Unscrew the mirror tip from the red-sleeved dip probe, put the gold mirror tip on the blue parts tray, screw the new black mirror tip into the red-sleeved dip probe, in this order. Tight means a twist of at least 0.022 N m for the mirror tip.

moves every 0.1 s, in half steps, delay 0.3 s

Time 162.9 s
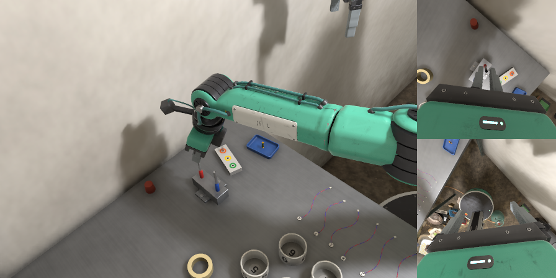C548 R565634458501600499493501600110e618560534 L473679398471596505517500599015e566612344

L503500497501430498500
L504500495500454500500
L506498496499474502485
L506498496499488502500
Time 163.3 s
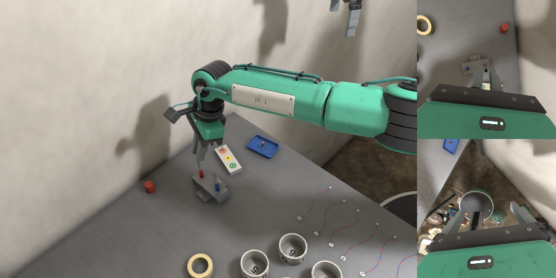C548 R565634458501600499493501600110e618560534 L473678398475596486452500588015e568615359

hold
hold
L505498498502506501500
L504498500502528501500
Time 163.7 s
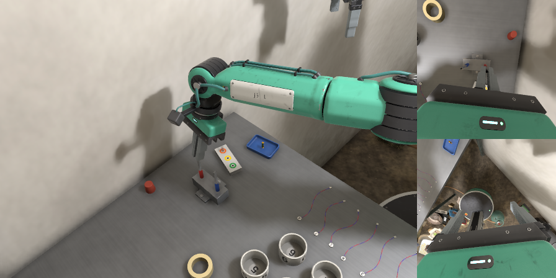C548 R566634458501600499493501600110e618559534 L473678398476596482441500581005e569617364

L504498500500554500500e493478451
L504496500500582500500
L504496500500604500500
L504496500500610500500e498508438
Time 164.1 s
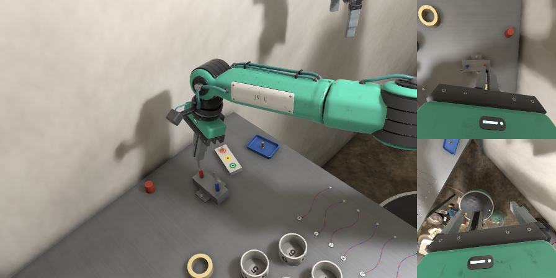C548 R566634458501600499493501600110e618560534 L473678398474596486454500589005e568615359

L504496500499608502500
L504496500497604501500
L504496500497600501500
L505498498499588502500
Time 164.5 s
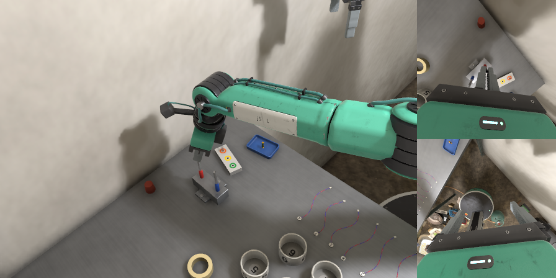C548 R565634458501600499493501600110e618560534 L473679398473596512540499592005e566613341

L505498498501570503500
L505498498499544502500
L505498498499518502500
hold
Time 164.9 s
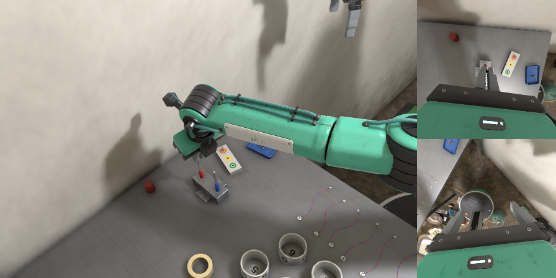C548 R565634458501600499493501600110e618560534 L473679398487596526588499548005e566620344

L505498498500500500500
hold
hold
L505498498500500500510
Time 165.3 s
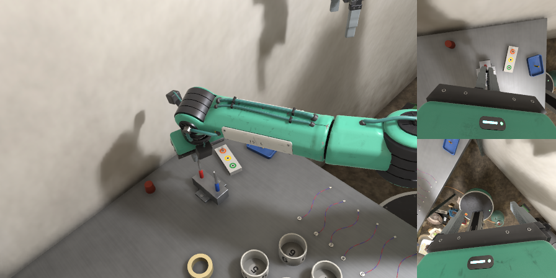C548 R566634458501600499493501600110e618560534 L473678398488596527592500540005e566621346

hold
hold
L504498495500482500500e500492489
L504496495500454500500
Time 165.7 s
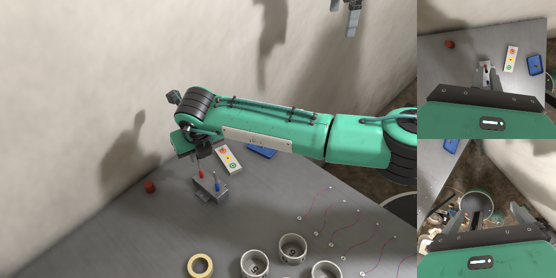C548 R566634458501600499493501600110e618560534 L473679398489596527592500540015e566621347

L506496496502430501500
L504496500502412501500e501478483
L503494499501404498500
L504496502501400498500e506476533
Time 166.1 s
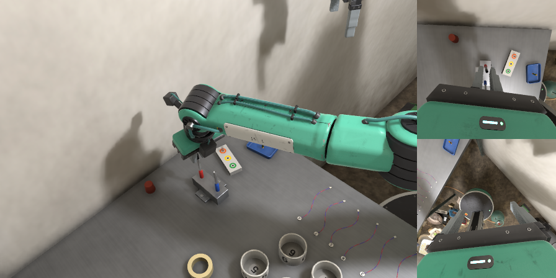C548 R565634458501600499493501600110e617559534 L473679398481596522574500567015e566617340

L504498500502396501500
L504498500502396501500
L503498497501404498500
L503498497501420498500
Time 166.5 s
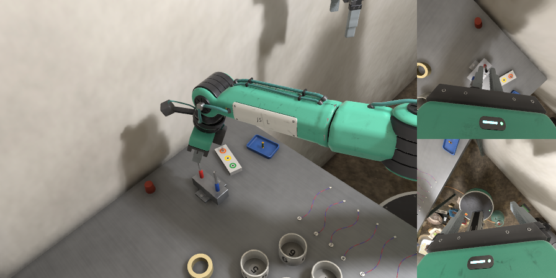C548 R565634458501600499493501600110e618560534 L473678398471596502507500600015e566611345

L503500497500442500500
L504500495500464500500
L506498496500482500485
hold
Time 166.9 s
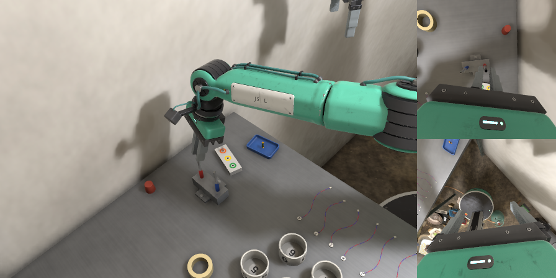C548 R565634458501600499493501600110e618559534 L473678398475596485449500586015e568616360

hold
hold
L504498500499514502500
L504496500499540502500e492478457
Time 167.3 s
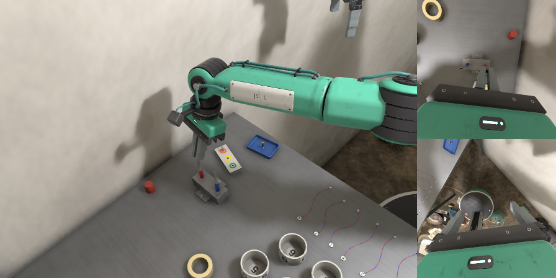C548 R566634458501600499493501600110e618559534 L473678398477596483442500581006e569617364

L504496500502570501500
L504496500502596501500
L504496500500610500500e493500434
L504496500497610501500
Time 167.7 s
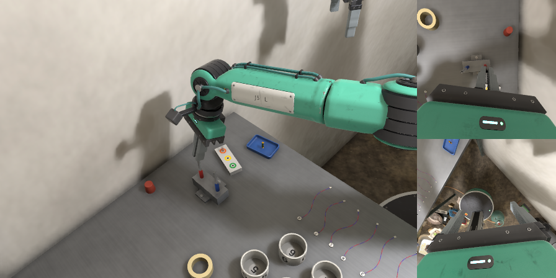C548 R566634458501600499493501600110e618560534 L473679398473596488460501592005e568614358

L504496500499606502500
L504496500499602502500e497530497
L504496500499596502500
L504498500499580502500
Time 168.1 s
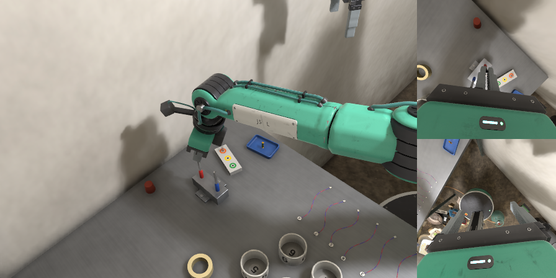C548 R565634458501600499493501600110e618560534 L473679398475596514548500587005e566615340

L504498500499558502500
L504498500499530502500
L504498500499510502500
hold
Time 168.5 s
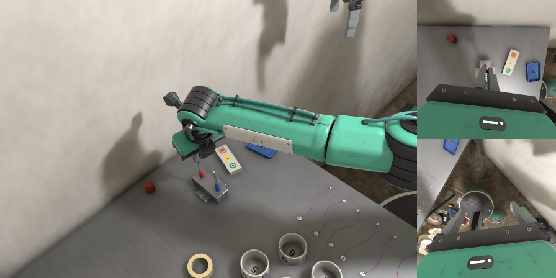C548 R565634458501600499493501600110e618559534 L473679398488596526590499544005e566620346

L505498498
hold
hold
L505498498502500501510
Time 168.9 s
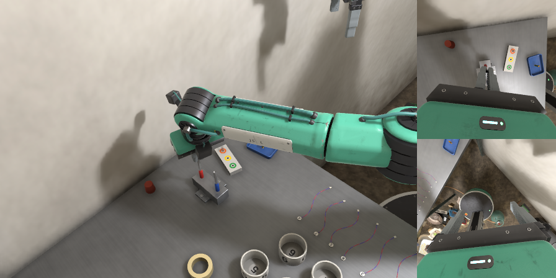C548 R566634458501600499493501600110e618559534 L473679398489596526592500540005e566620347

hold
hold
hold
L504498495500492500500
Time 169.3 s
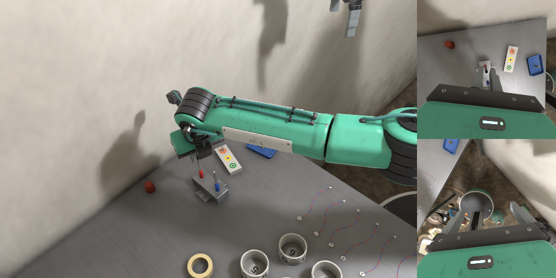C548 R565634458501600499493501600110e618559534 L473679398488596527592500540015e566620347

L503496497500468500500
L505496498500442500500e499480471
L505496498500420500500
L503494499501406498500
L504496500503400499500e500478520
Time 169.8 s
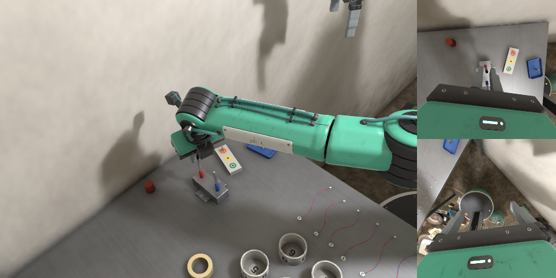C548 R565634458501600499493501600110e618559534 L473679398484596524584500555015e566618342

L504498500502398501500
L503498499500398500500
L503498499501400498500e507508581
L505498498503412499500
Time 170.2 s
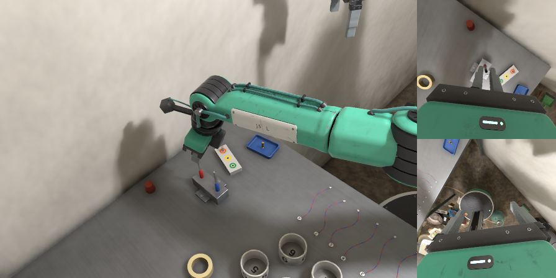C548 R566634458501600499493501600110e618560534 L473679398472596508526500596015e566612343

L505498498500428500500
L504500495500452500500
L503498497500474500484
hold
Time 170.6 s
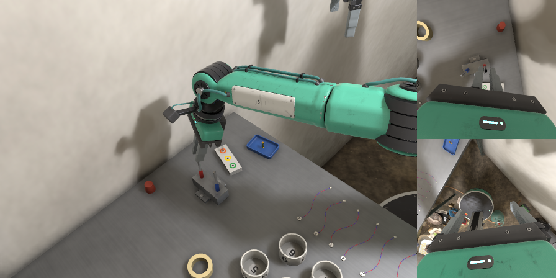C548 R565634458501600499493501600110e618559534 L473678398474596488457500590015e568614359

hold
hold
L506498501500504500500
L506498501499528502500
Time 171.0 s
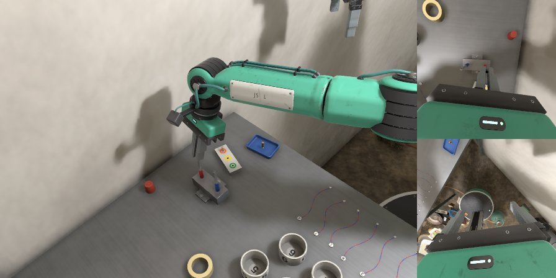C548 R566634458501600499493501600110e618559534 L473678398477596483442500581006e569617365

L506498501501556503500
L506498501502584501500e490478422
L506498501501604498500
L506498501498610499500e494510447
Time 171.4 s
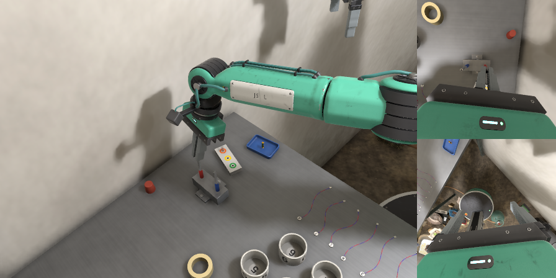C548 R565634458501600499493501600110e618559534 L473678398474595486454501589005e567613355

L506498501497610501500
L504498500499604502500
L505498498500600500500
L505498498499588502500e499530534
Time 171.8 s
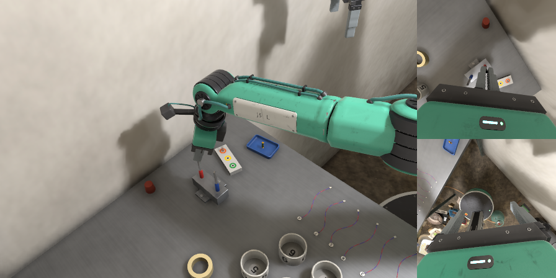C548 R565634458501600499493501600110e618560534 L473679398472596506520500598005e566612343

Re493500497 L505500498499570502500
L505500498497544501500
L505500498499518502500
hold
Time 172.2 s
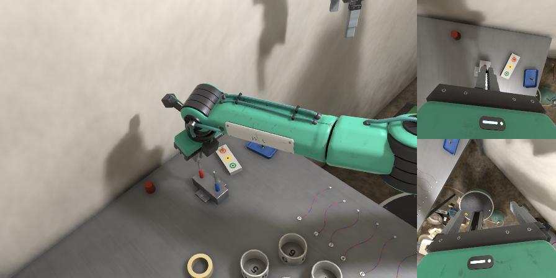C548 R566634458501600499493501600110e618561534 L473679398485596526585499552005e566619345

L506500496500500500500
L506500496498500499510
hold
L506498496500498500500
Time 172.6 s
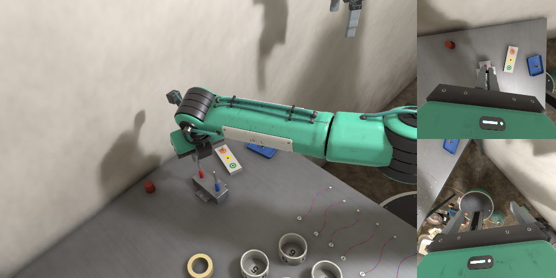C548 R566634458501600499493501600110e618560534 L473679398488595527592500540005e566619347

L504496495500480500500
L502496496500454500500
L503496497502430501500
L504496500502412501500
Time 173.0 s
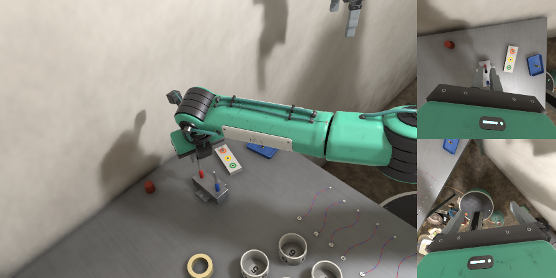C548 R565634458501600499493501600110e618560534 L473679398488596526591500542015e566619345

L504496500501402498500
L504496500501400498500
L503496499503398499500e503486549
L503498499503396499500
